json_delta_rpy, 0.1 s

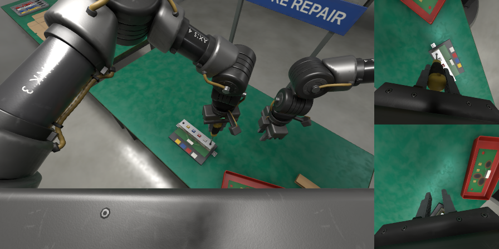R 396 -299 962, 0 0 -100, -100 0 0, 26. L 403 -108 1005, 0 0 -100, -9 100 0, 31. Base. Head 0 60. Camera 116 0 1527, 50 0 -87, 0 -100 0

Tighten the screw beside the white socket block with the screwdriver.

{"left": {"grip": 0.00}}
